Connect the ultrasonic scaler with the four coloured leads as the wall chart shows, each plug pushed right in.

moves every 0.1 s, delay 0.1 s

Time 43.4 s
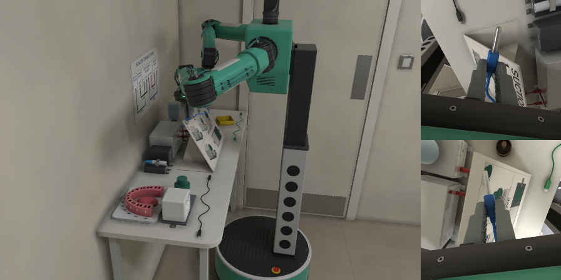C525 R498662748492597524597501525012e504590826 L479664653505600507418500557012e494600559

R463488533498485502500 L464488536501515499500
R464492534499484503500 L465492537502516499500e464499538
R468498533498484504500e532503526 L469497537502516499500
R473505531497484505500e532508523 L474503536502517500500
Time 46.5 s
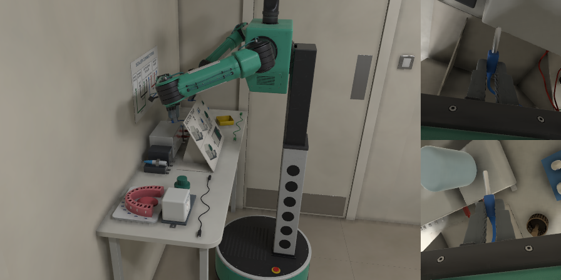C525 R475689783458587475538542583012e555599857 L459688701524597501494500600012e463617609

R516525494496492504500 L524514529500510491500e495513536
R519532492496491505500 L527517534500511491500
R519536490496490505500 L527519535500511491500
R515536487497491505500 L522522530500509495500
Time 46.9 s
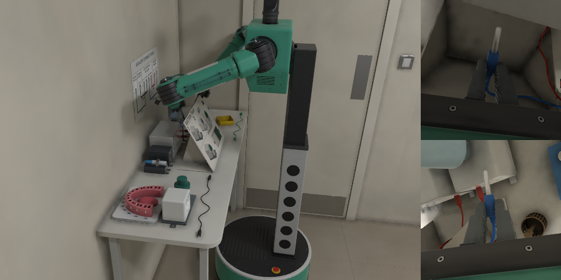C525 R481702781456583465525548584012e558604857 L470695714536593496509500600012e462622623

R509533486498494504500 L513524522501505500500
R504529485499496503500 L507525516501502504500
R500525486501498502500e494527491 L503524512501500506500
R499525487e499531490 L503523512501500506500
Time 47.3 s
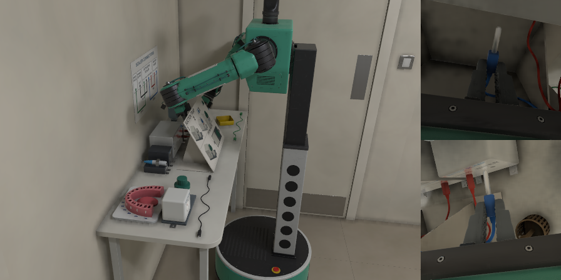C525 R484714776455580459516552584012e557614854 L475705723537593494516500599012e464630637

R499525488501499501500e502533489 L503522512502500506500
R499522489501499502500e503529489 L502518510501500505500
R499517491e503524490 L502513507501500504500
R500509495 L502507503
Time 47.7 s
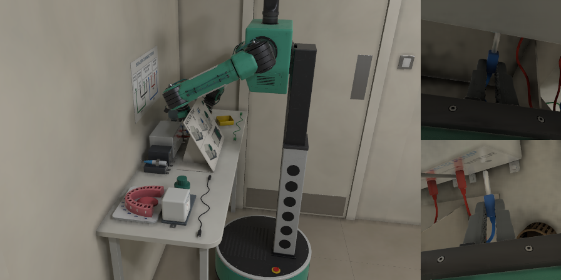C525 R483725771454579460513551585012e558627850 L476714728529596495516500599012e466634642

hold
hold
hold
R501499499
hold
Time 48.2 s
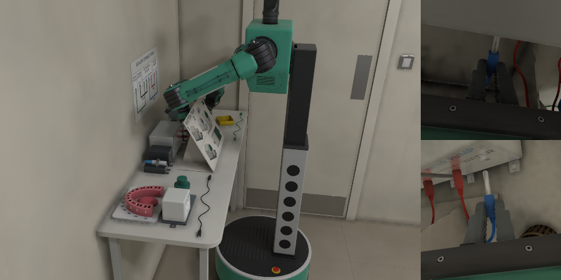C525 R483728770454579460513551585012e559630849 L476717729527596496516500599012e466635643

hold
L500501498500500501500
L500503497
L501505497500499501500
L501505497
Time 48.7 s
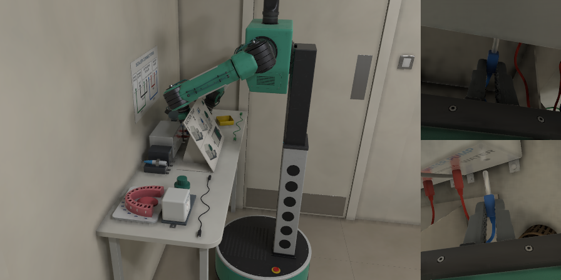C525 R483728770454579460513551585012e558630849 L476718729526596496516500599012e466635643

L500504497500500502500
L500504497
R500499499 L501505497501500501500
R500500500 L501505497501500501500e500500500
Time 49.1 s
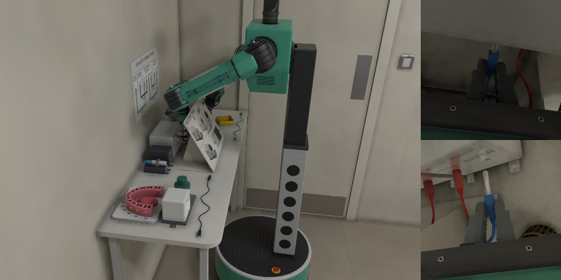C525 R483728770454579460513551585012e558630849 L475720728524597496516500599012e467636643

R500500500 L500504497
R500499500501500501500 L500504497500500501500
R500499500 L501505497500500502500
L501504497
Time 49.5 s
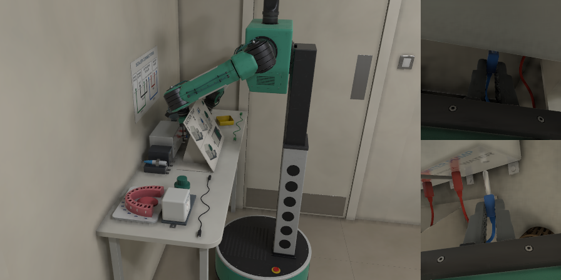C525 R482728770453579460513550586012e558630849 L475722727523597496516500599012e467636642

R500500500 L500504496
Re500502499 L500505496500500501500
R499499499 L499505497501500502500
R499499500 L499504498501500502500
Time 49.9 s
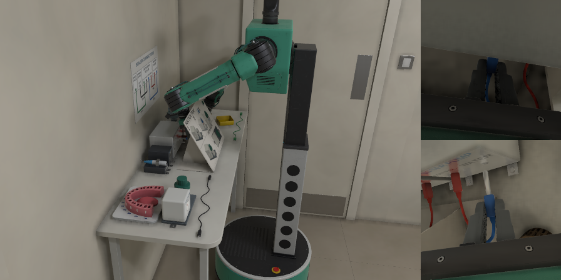C525 R482728771453579460513550585012e559631849 L475725726522598496516500599012e467637642

L499504498500500502500
R499499500e500502499 L499504498500500502500
R498499500 L499503498500500502500
L498502499500500502500
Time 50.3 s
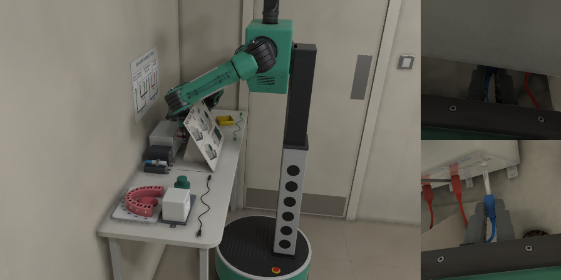C525 R481728771453579460513550586012e559631848 L474727726519598497516500599012e468637641

R498499499 L498501499501500502500
R496499499 L497500499501500503500
R495499499 L495500500501500503500
R495499499 L495500500501500504500
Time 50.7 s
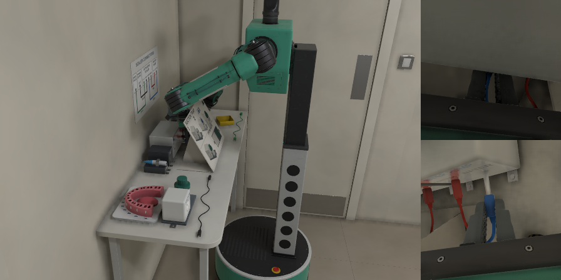C525 R480728771453579461513550586012e558631848 L473728726515599498516500599012e468638641

R495499500 L495501500500499504500
R495498500 L495500500500500503500
R495498500 L495500500501500503500
R494498500 L495500500501500503500
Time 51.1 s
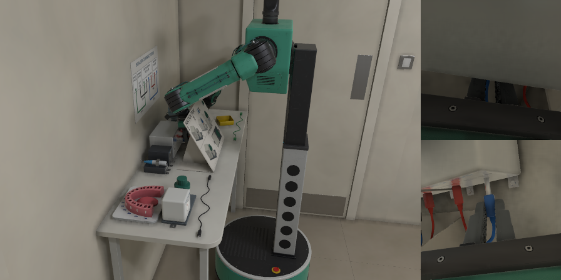C525 R478728772454579460513550586012e556631848 L470728726510599498516500599012e468637642

R493498500 L493500500
R492498500 L492500500500500502500
R492498500 L492500501501500502500
R492498500 L492500500
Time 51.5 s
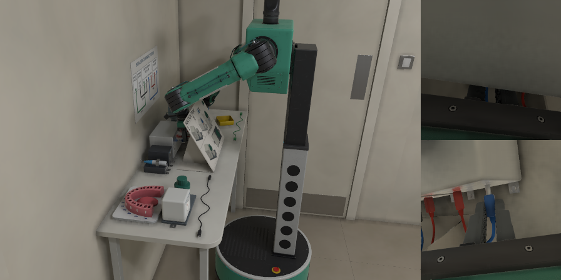C525 R476728772454580461513550586012e554630847 L469729727508600498515500599012e468637642

R491498500 L490500501
R489498500 L488500501500500502500
R487498501 L487500501
R485498501 L485500502
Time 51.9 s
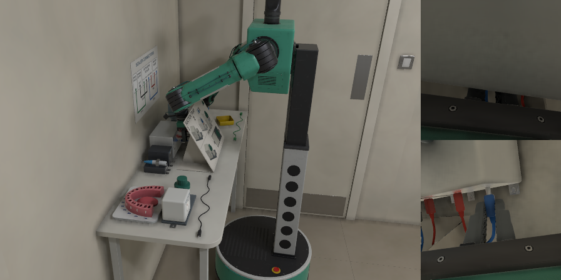C525 R475728772455580460513550586012e552630847 L468729727509600498516501599012e468637643

R501500499500500500500 L501500499500500500500
R505499498500500501500 L504500499501500501500
hold
R505499498
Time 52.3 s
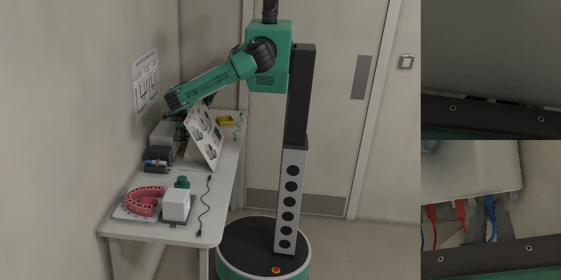C525 R473728773454579460513550586012e552630847 L466729727508600498516501599012e467637642

hold
hold
R506498498500500500500 L505500499501500502500
R507498498 L506500499
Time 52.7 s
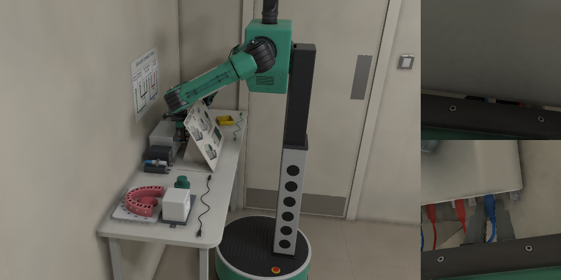C525 R473728773454579461513550586012e553630847 L466729727508600499516500599012e467637642

hold
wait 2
R505498498 L505500499
R503498498500500501500 L503500499
R501498499 L501500500500501499500
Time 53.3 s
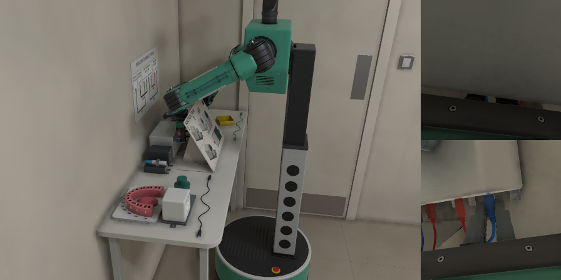C525 R473728772453579461513550586012e553631847 L466729727506600499515500599012e467637641

R500497499499500501500 L498500500
R498497500 L496501501500501500500
R495497500 L494501501
R493497500 L492501501
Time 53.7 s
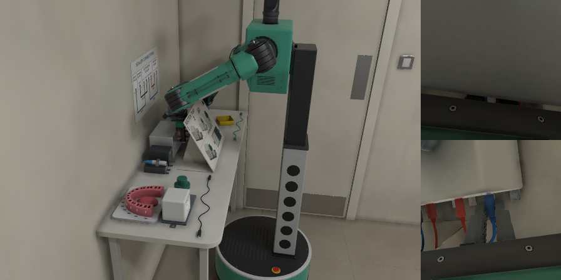C525 R473728772453579460513551585012e553630847 L466729727507600498516500599012e468637642

R490497500 L490501502
R488497501 L490501502
R487497501500501503500 L487501502
R485497501 L485501502
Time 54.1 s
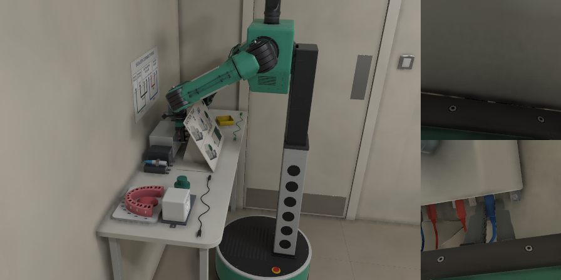C525 R473728773454579460513551585012e550630847 L465729727508600498516501599012e468637643

R482497502 L482501503
R498501500500500500500 L498501500501500501500 B500500500
hold
L498501500
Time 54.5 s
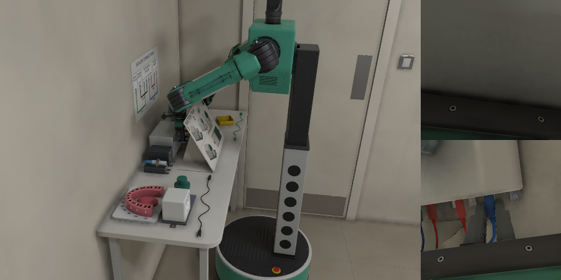C525 R473728773455580460513551585012e550629847 L465729727509600498516501599012e468637643

hold
hold
hold
L497501501501500502500
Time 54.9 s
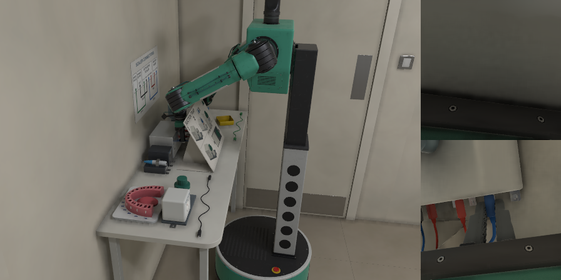C525 R473728773455579460513551585012e551629847 L465729727509600498516501599012e468637643

hold
hold
hold
hold
R501500500 L501499499
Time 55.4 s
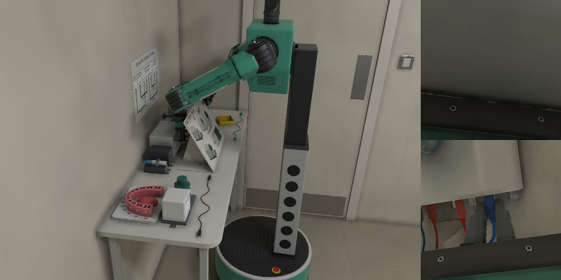C525 R473728773454579460513551585012e551629847 L465729727508600498516501599012e468637643

R503499500500500500513 L503498497501501501513
hold
R503498499 L502497497
R504493500 L503490498500500499500
